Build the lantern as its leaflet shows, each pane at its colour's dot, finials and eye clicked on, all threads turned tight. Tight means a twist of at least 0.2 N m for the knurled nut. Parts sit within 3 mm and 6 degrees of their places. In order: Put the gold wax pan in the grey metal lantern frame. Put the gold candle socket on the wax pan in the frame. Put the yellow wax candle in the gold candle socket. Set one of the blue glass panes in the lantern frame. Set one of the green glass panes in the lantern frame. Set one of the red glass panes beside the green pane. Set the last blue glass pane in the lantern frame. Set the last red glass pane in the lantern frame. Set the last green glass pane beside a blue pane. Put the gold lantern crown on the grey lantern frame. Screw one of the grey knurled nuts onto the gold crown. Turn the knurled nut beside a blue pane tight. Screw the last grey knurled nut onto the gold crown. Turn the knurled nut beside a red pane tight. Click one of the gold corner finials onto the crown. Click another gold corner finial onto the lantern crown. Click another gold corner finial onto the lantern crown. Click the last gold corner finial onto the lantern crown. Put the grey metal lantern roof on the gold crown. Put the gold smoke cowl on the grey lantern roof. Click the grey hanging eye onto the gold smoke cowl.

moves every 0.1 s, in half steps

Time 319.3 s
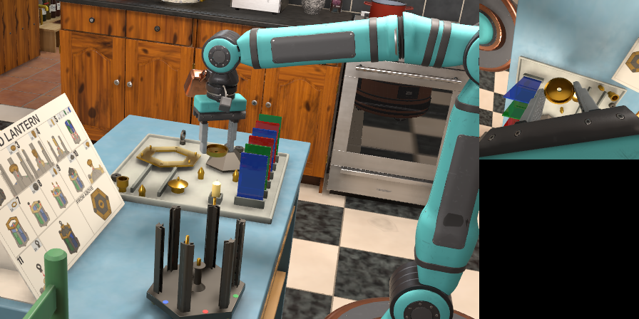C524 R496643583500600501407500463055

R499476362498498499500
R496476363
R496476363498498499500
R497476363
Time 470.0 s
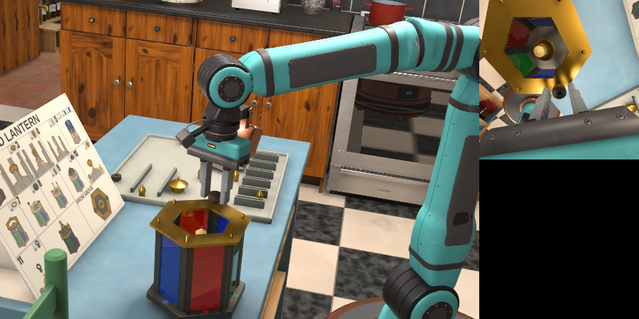C524 R498640520500600500410500544034

R503498501500358500500
R502498501500358500500
R502498500500358500500
R502498500500358500500
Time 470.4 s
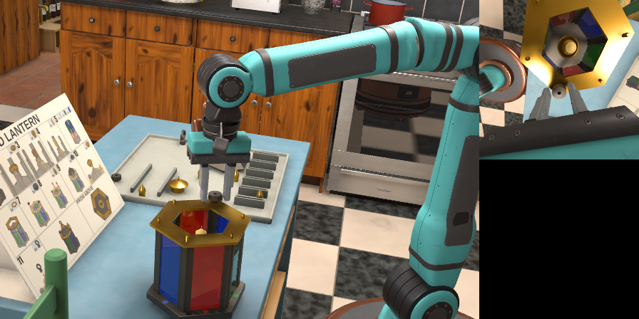C524 R498641520500600500407500464034

R502498501500358500500
R502498501500358500500
R501498501500358500500
R501498502498358501500
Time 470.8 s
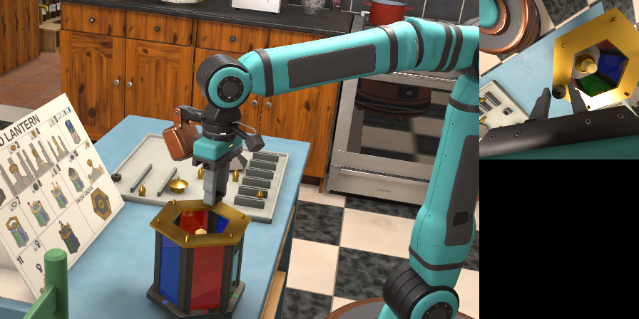C524 R498641520500600500464501407034

R503498501498358501500
R502496500498358500500
R502496500500358500500
R502498501500360500500
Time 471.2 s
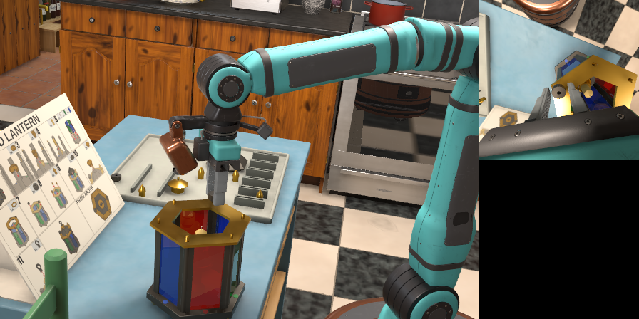C524 R498640520500600500535500406034

R502498501500360500500
R502498501500358500500
R501498502500358500500
R501498502500358500500
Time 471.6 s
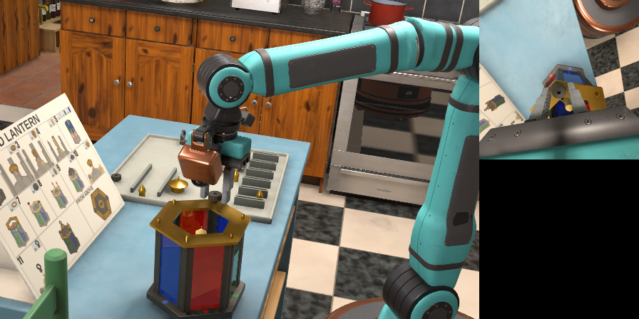C524 R498640520500600501596500472034

R502498501500358500500
R502498500500358500500
R502498500500358500500
R502498501500360500500
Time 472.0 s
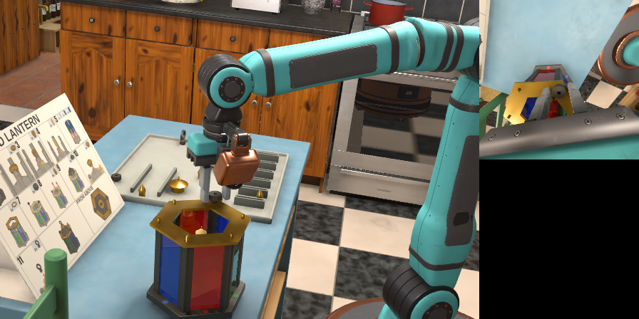C524 R498641520499600500585500552034

R502498501501360498500
R501496501501358499500
R500496500500366500500
R500498500500404500500
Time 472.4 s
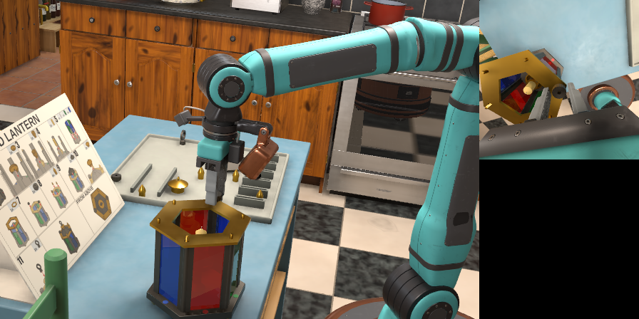C524 R498640520500600500521500598034

R502498500500448500500
hold
hold
hold
